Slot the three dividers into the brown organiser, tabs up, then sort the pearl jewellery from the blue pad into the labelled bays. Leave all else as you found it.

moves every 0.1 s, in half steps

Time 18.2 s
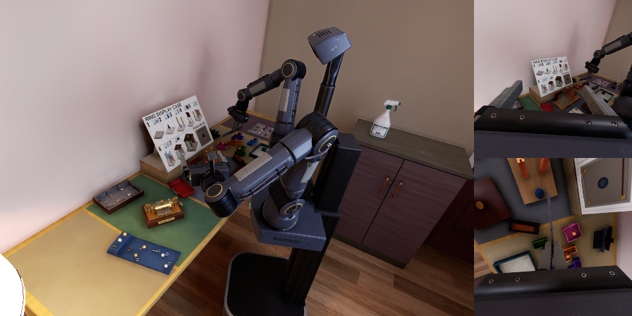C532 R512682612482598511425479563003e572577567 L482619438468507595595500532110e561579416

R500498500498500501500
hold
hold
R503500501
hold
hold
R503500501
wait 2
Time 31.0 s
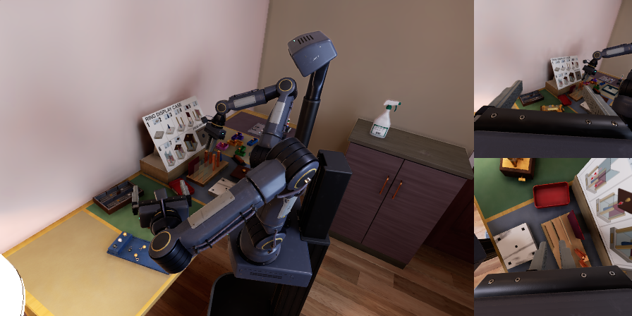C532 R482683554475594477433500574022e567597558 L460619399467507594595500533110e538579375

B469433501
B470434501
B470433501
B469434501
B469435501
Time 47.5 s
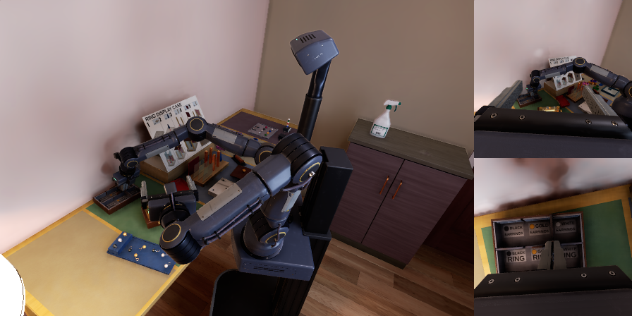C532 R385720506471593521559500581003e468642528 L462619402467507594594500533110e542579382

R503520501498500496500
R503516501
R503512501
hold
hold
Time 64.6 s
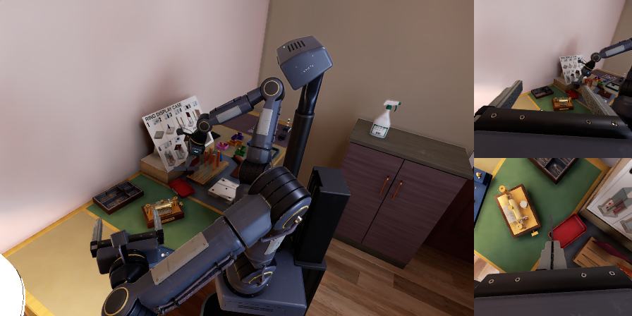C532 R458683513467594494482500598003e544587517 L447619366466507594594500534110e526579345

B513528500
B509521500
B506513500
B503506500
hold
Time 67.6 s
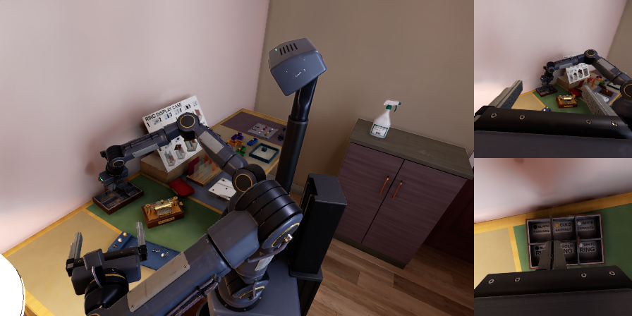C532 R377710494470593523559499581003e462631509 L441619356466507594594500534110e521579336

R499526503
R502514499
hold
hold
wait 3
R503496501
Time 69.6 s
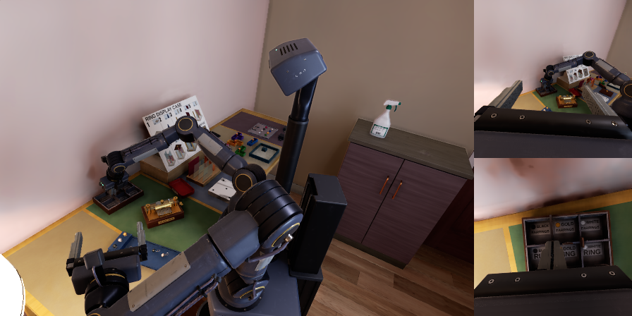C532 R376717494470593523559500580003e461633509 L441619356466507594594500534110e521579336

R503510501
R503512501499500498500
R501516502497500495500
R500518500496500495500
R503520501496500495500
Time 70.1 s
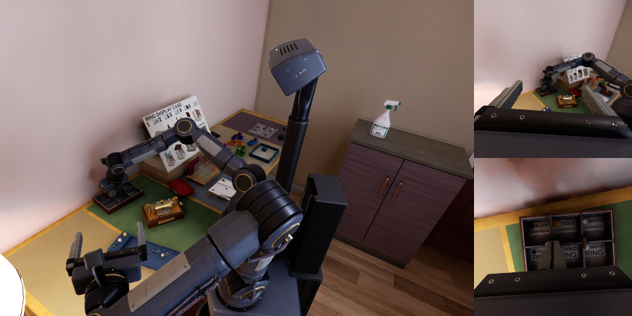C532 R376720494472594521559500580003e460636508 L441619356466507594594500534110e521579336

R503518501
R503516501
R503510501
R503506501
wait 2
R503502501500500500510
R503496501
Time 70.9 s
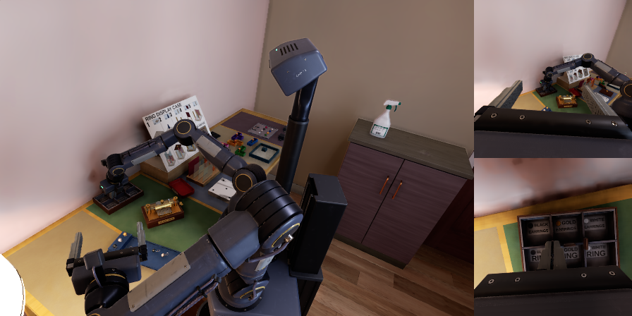C532 R376722494473594520560500580003e459637508 L441619356466507594594500534110e521579336

R504478498
R508458494500498500500e509480505
R528454466500490500500e514468506
R554470441499484498508e519462507
R567486419499478498500e519460502
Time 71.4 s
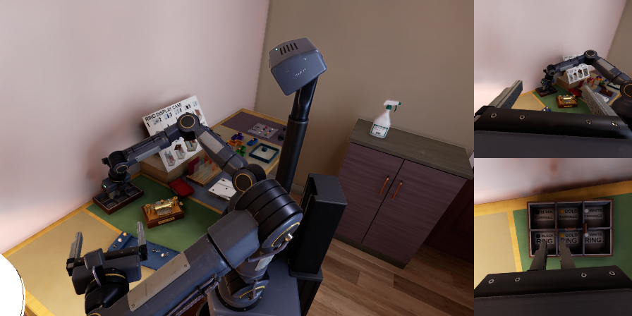C532 R383715486472594518553500585021e463631510 L441619356466507594594500534110e521579336

R574494413499476498500e515466499
R576498413499476498500e511470495
R576498413499476498500e506474490
R575498411499476498500e502478486
R573500412499476498500
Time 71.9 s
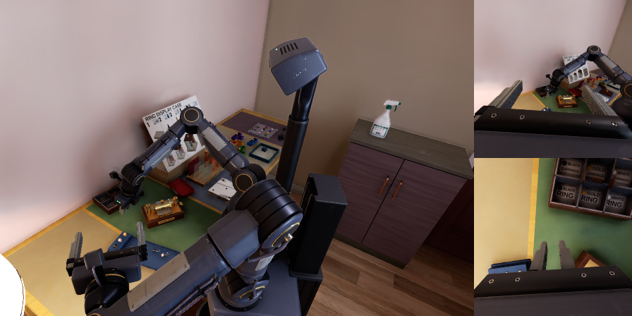C532 R402714463470595511534500594021e466622508 L441619356466507594594500534110e521579336

R574500413499476498500
R577498410499474498500
R577498410500476500500
R574500413500476500500e484494468
R573504416500476500500e482500467
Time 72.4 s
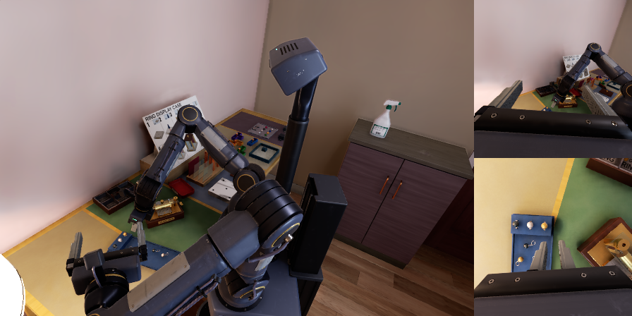C532 R420714440468595505513499599021e464618501 L441619356466507594594500534110e521579336

R566508424498478501500e479506466
R546516444498486501500
R527524469500492500500
R511518490
hold
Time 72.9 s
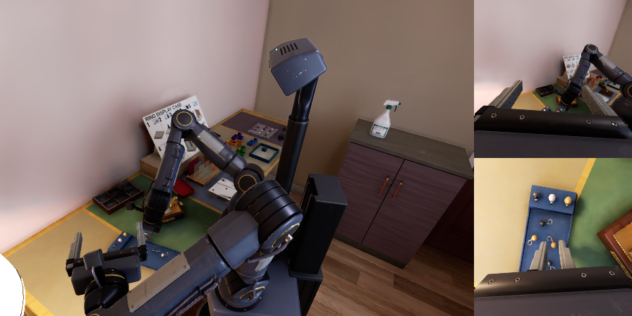C532 R428719430467595502503499600021e459620494 L441619356466507594594500534110e521579336

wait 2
R503500501
R501508502
R501524502
R501534502
R503536501
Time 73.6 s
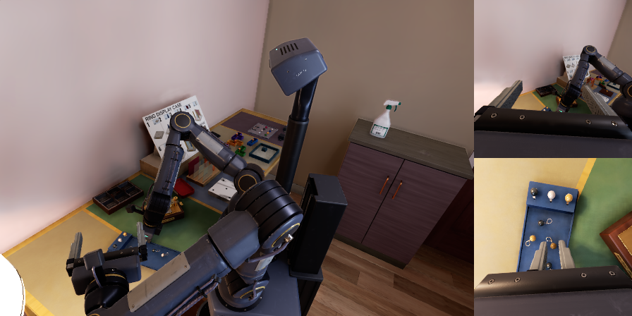C532 R428722430468595502503500600021e457623493 L441619356466507594594500534110e521579336

R501528502
R501518502
R503508501
hold
hold
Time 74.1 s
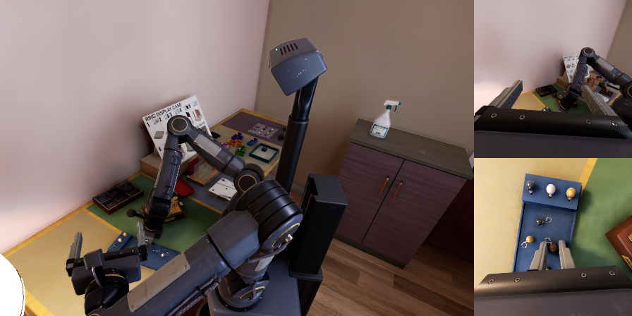C532 R429727431468595502503500600021e455626492 L441619356466507594594500534110e521579336

R501500502500500500496
hold
hold
R502498499498500501496
hold
R503498501500500500497
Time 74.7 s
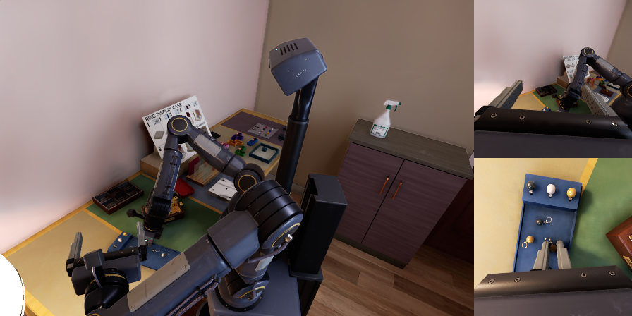C532 R428727430467595501503500600012e456626493 L441619356466507594594500534110e521579336

hold
R501498502500500500497
hold
hold
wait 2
R503478501
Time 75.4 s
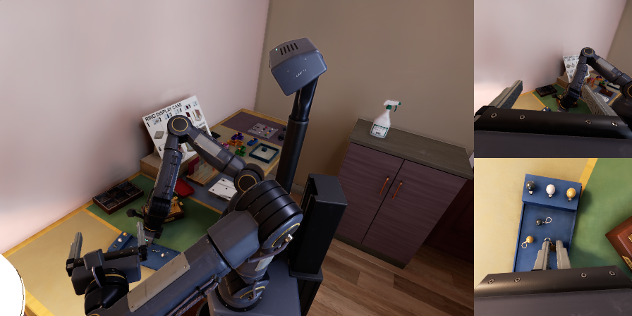C532 R428727431468595501503500600012e456626493 L441619356466507594594500534110e521579336

R503452501
R502426499e529456515
R501416502e535452518
R494412514500502500500e542452522
R481418529500504500500e545454529
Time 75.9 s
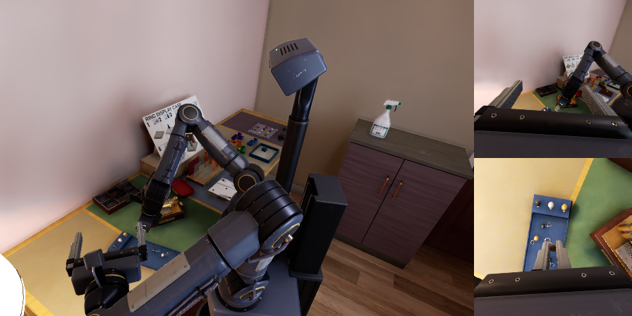C532 R427708432467595501504500600012e463615496 L441619356466507594594500534110e521579336

R462448556500510500500e538476537
R443474581499514498500e530494543
R435492596499518498500e523508544
R431498597500518500500e519512540
R432500595500518500500e514516533
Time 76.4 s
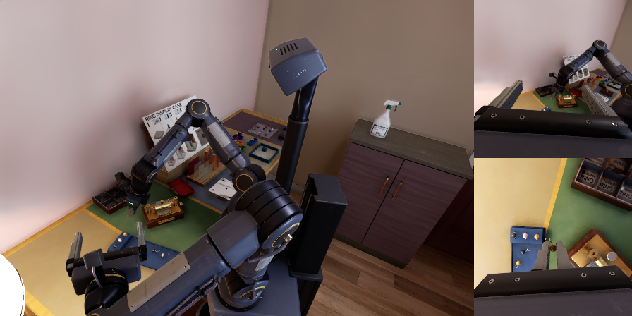C532 R414703451469595505516500599012e471613507 L441619356466507594594500534110e521579336

R434498594500516500500e508518530
R433498596503518501500e504522527
R433498596503518501500
R433500596500518500500
R434498594501516502500
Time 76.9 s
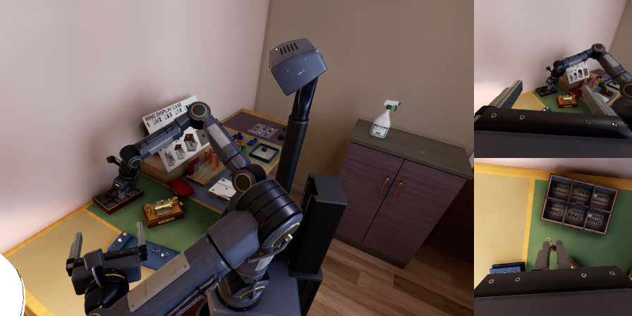C532 R394703477471595510532500595012e472618513 L441619356466507594594500534110e521579336

R436500593501516502500
R432498595501518502500
R434500594501518502500e478544506
R435504591501516502500
R449530573501512502500
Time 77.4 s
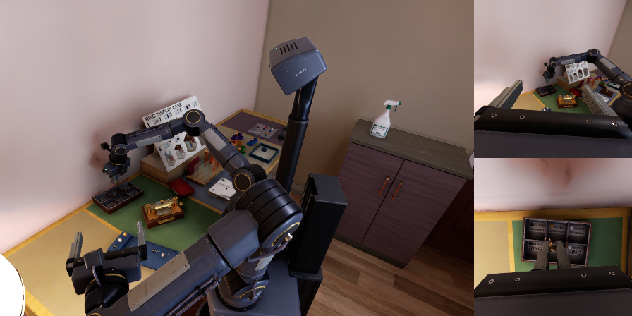C532 R377704501472595515546500589012e467628514 L441619356466507594594500534110e521579336

R464556550501510502500
R483576524
R495582509
R502572499e487544502
R502558499
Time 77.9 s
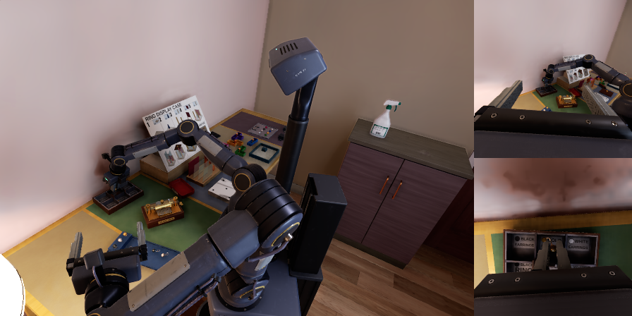C532 R374723506472595516549500587012e462640514 L441619356466507594594500534110e521579336

R501538497
R502520499501500502505
hold
R503500501500500500500
hold
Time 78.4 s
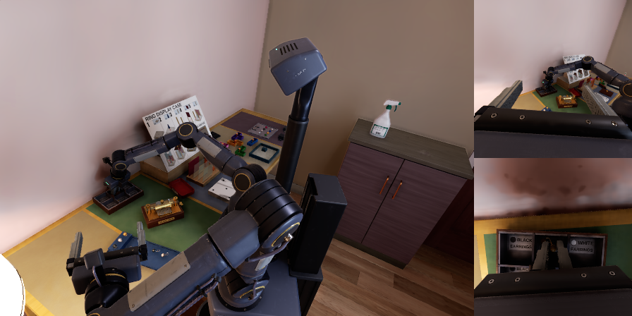C532 R373727506472595516549500587017e462643514 L441619356466507594594500534110e521579336

hold
hold
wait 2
R502478499
R502454499
R502430499
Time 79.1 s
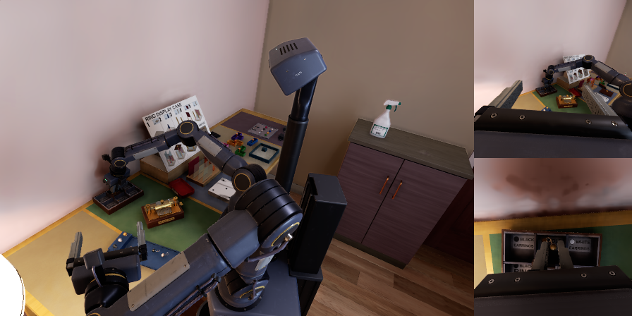C532 R373721506472595516549500587017e462641514 L441619356466507594594500534110e521579336

R505420496
R513420485e516458501
R527426469500500500503
R549450445
R566476424500502500500
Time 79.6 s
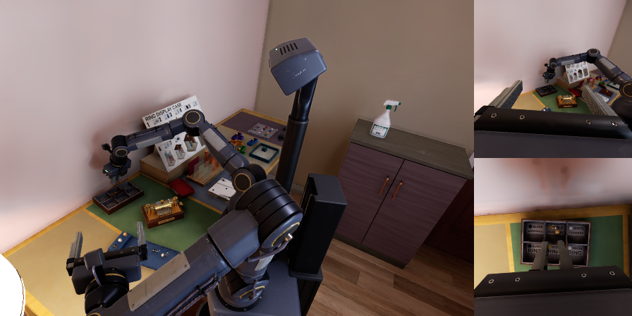C532 R380705498471594516549500587020e467628514 L441619356466507594594500534110e521579336

R574494413
R576498413499502498500e515462490
R576500413e510470489
R576500413e506472484
R576498413500502500500
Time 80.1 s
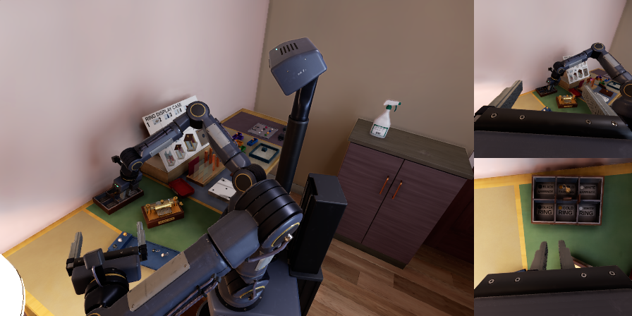C532 R399704475472595516550500587020e471617511 L441619356466507594594500534110e521579336

R574498413
R575498411499502498500
R575500411e489484468
R574500413499502498500e486488467
R576500413e483488459
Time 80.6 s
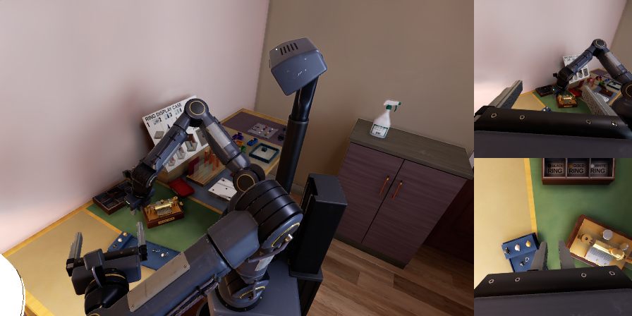C532 R418704453473595517551500586020e470611503 L441619356466507594594500534110e521579336

R576498413e482488453
R576500413500502500500e477492447
R575504415e472498442
R571514417497502499500
R552540442
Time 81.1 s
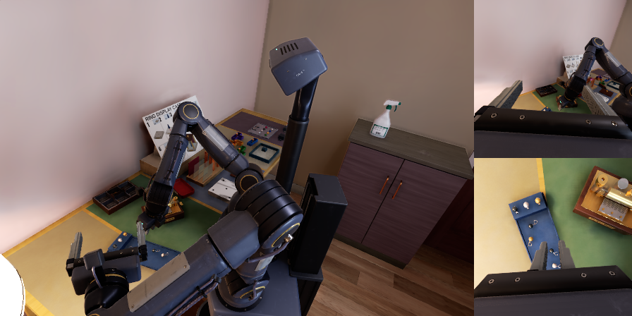C532 R436706431473595517553500585020e464610489 L441619356466507594594500534110e521579336

R534564464
R515564486
R505546496500500500500
R503524501
R501508502
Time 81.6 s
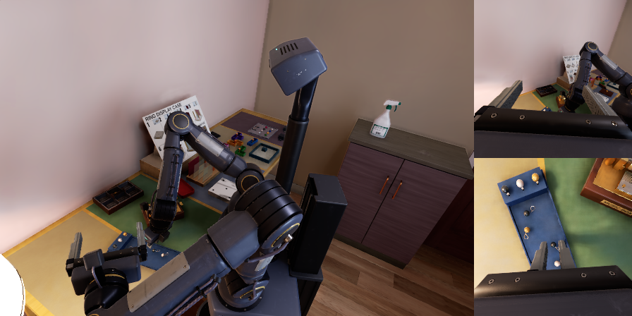C532 R439719428473595517553500585020e457616481 L441619356466507594594500534110e521579336

hold
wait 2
R501514502
R501530502e485526496
R501540502e481532493
R501534502e484528494
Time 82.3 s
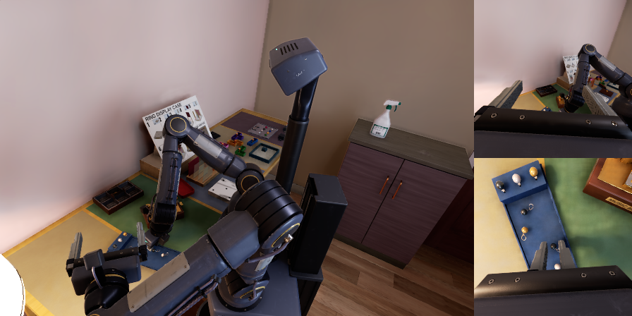C532 R439724428473595517553500585020e454620480 L441619356466507594594500534110e521579336

R503524501
R503512501
R503506501
hold
hold
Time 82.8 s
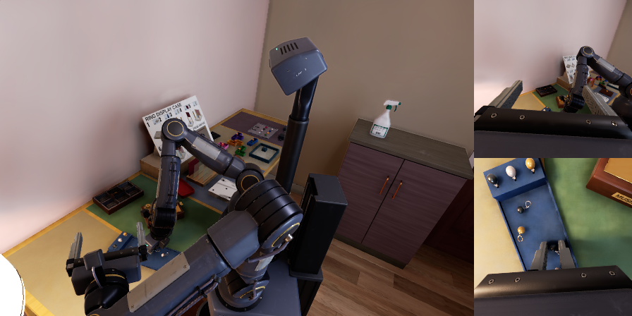C532 R439727428473595517553500585020e453623479 L441619356466507594594500534110e521579336

R503498501500500500496
hold
hold
R501498502500500500496
hold
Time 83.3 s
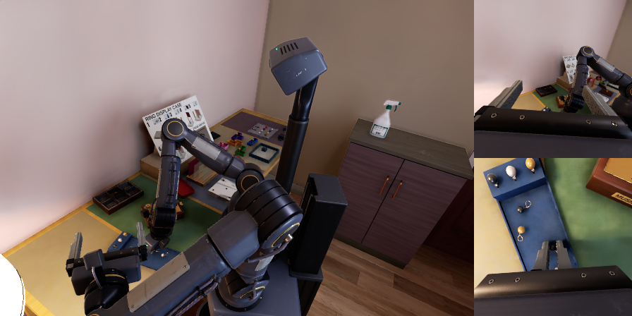C532 R439727428473595517553500585013e453623479 L441619356466507594594500534110e521579336

R501498502500500500497
hold
R503500501500500500497
hold
hold
R501498502
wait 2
R503476501
R499452503
R489432514
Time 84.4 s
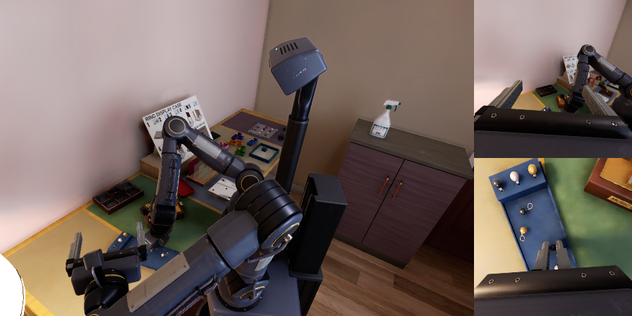C532 R439723428473595517553500585012e455620480 L441619356466507594594500534110e521579336

R472430529
R445448553e534476557
R425476569500498500500e523498562
R412494580e518510560
R410498581e514514551
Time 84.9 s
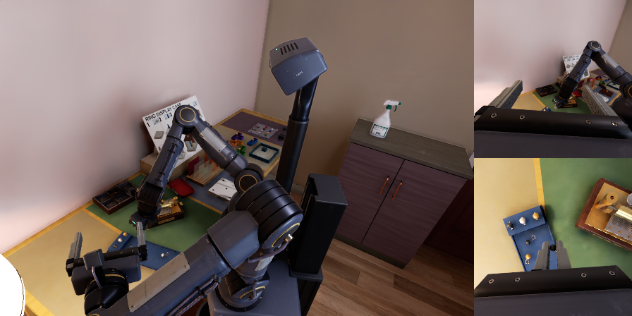C532 R423712441474595517552500585012e462615493 L441619356466507594594500534110e521579336

R414500579500498500500
R410498581
R412500580501498502500
R412500580501498502500e499530529
R412500580e496536529
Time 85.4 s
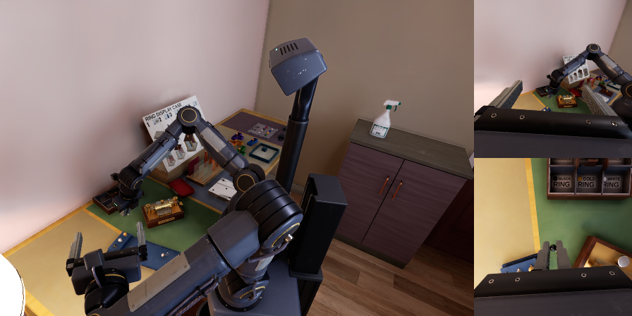C532 R400713462474595516551499586012e463620503 L441619356466507594594500534110e521579336

R413498577499498503500e493538521
R413498577e488540512
R414498579501498502500e483544506
R413498577500498500500e477550498
R415504576500498500500e474556492
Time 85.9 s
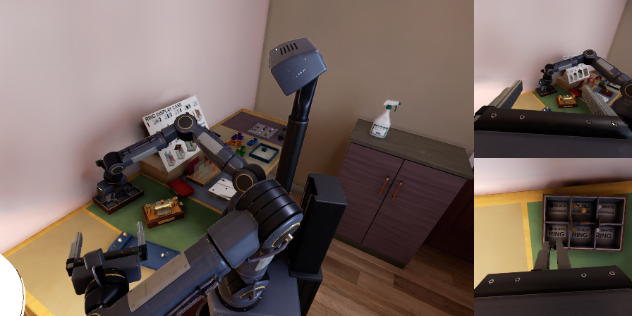C532 R377713482473595516550500587012e460631506 L441619356466507594594500534110e521579336

R430524562
R453546545501498502500
R477558522
R492556506
R499538498
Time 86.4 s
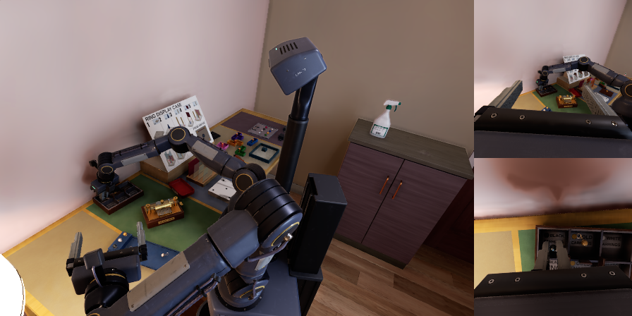C532 R366724492473595515549500587012e454644503 L441619356466507594594500534110e521579336

R502522499501500502505
hold
R504502500500500500500
hold
R502498499
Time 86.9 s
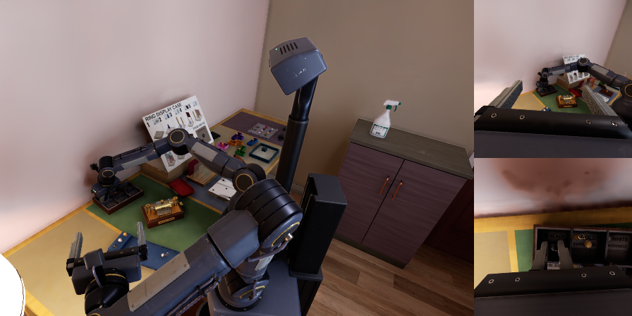C532 R366727492473595515548500587017e454646503 L441619356466507594594500534110e521579336

hold
hold
hold
R503478501
R504458498
R512440492e511470508
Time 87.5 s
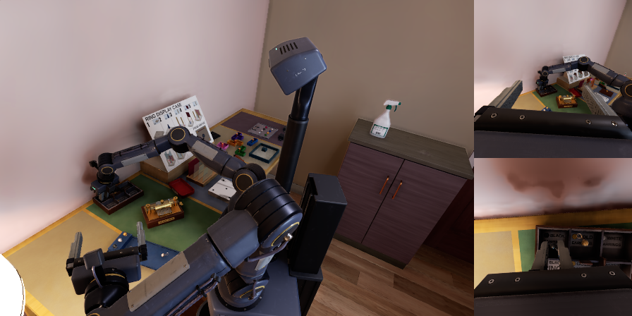C532 R366722491472595515548500587017e455643503 L441619356466507594594500534110e521579336

R525442479500498500500
R550456461500494500500
R572480441500490500503
R585494432499490498500
R590498428499490498500e525456510
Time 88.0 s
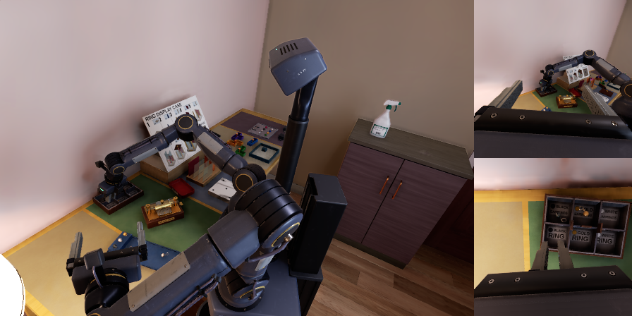C532 R382714479472595514543500590017e461631507 L441619356466507594594500534110e521579336

R590500428499490498500e520462506
R588500429499490498500e515468499
R585500428499490498500
R585500428500490500500
R587498427500490500500
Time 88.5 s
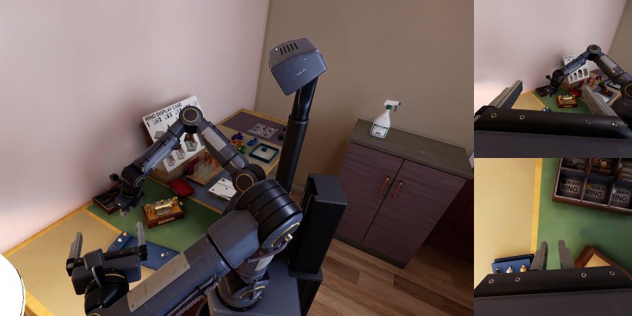C532 R404714460471595511534500594020e465621506 L441619356466507594594500534110e521579336

R586498430499490498500e503478483
R586500430499490498500e498484483
R588500429499490498500
R586498430500490500500
R588498429500490500500
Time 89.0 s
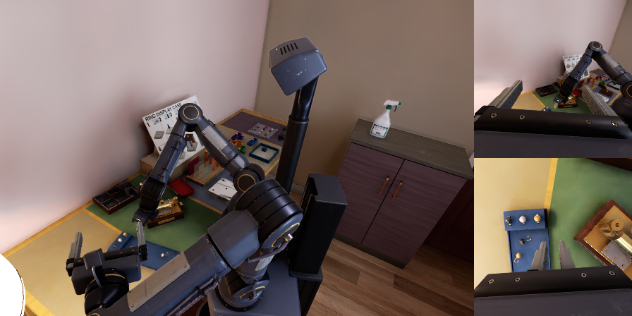C532 R426714442470595508526500597020e465615499 L441619356466507594594500534110e521579336

R588500429500490500500e485492459
R586500430499490498500e480500454
R584504431499490498500e477502447
R576506437500490500500e474504441
R554518456500492500500
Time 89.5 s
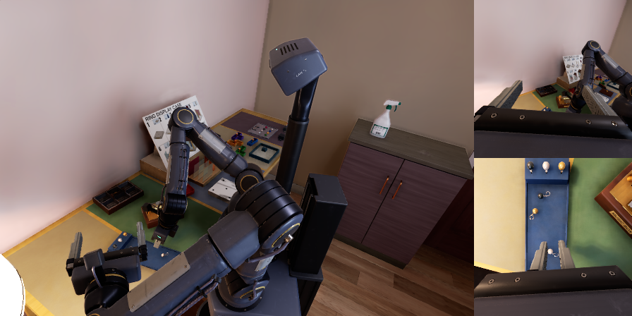C532 R446715424470595506517500599020e460614486 L441619356466507594594500534110e521579336

R532524478
R514518493
hold
hold
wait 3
R501500502
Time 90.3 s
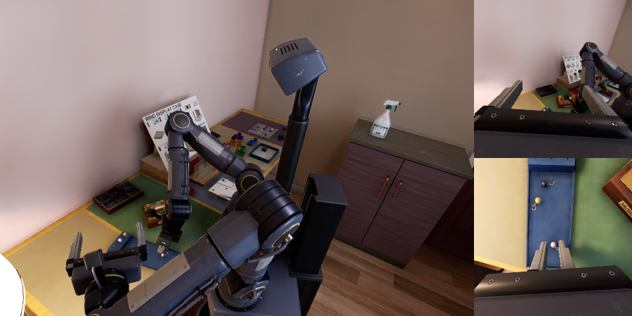C532 R449719422470595505517500599020e457617482 L441619356466507594594500534110e521579336

hold
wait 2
R501516502
R503530501
R503538501
R503532501
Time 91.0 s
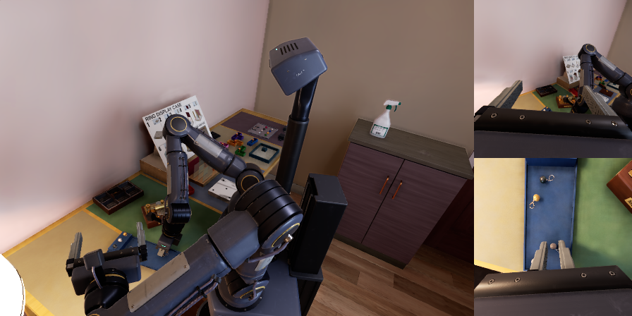C532 R449724422470595505516500599020e454620480 L441619356466507594594500534110e521579336

R501522502
R501512502
R501506502
R503502501
hold
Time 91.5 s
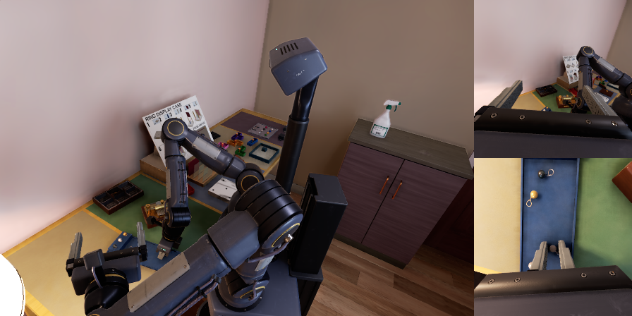C532 R449727423470595505516500599020e453623479 L441619356466507594594500534110e521579336

R503498501500500500496
hold
hold
hold
R500498500498500501496
hold
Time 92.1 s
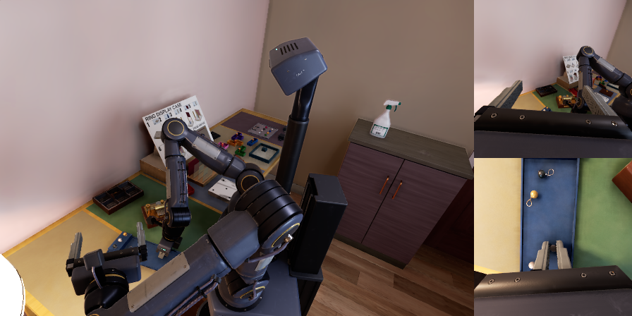C532 R448727423470595505516500599013e453623479 L441619356466507594594500534110e521579336

R503500501500500500497
hold
R503500501500500500497
hold
hold
R503478501
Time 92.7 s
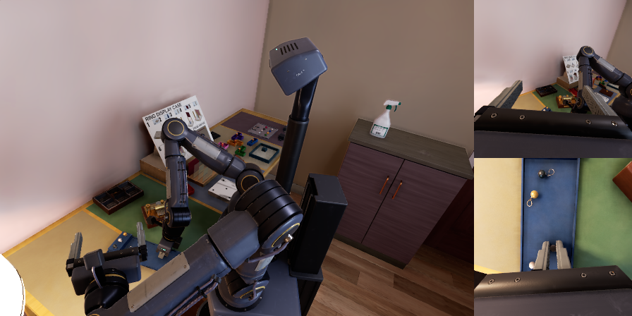C532 R449727422470595505516500599012e453623479 L441619356466507594594500534110e521579336

R501454502
R501428502e533452522
R502416504e541448529
R495412513e549444537
R483420526500502500500e552450544
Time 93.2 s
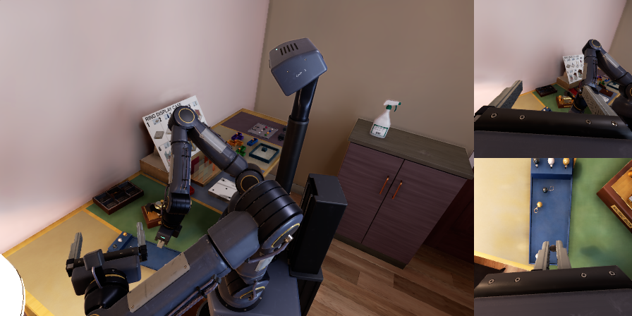C532 R448712423470595505516500599012e462611485 L441619356466507594594500534110e521579336

R465446552500506500500e548468559
R449472578500508500500e545484570
R439490594500510500500e542496569
R437498595500510500500e538500561
R438500597500510500500e535504554
